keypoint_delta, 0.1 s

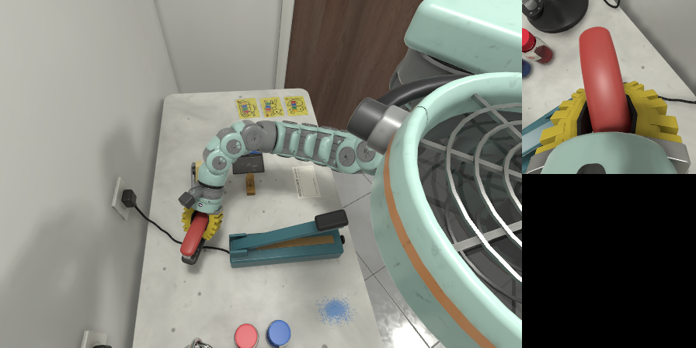R -130 645 267, -24 74 -63, -94 -2 34, 20. Camera 797, 2 83 56, 100 -3 0

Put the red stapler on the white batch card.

R533500546488497502513499493
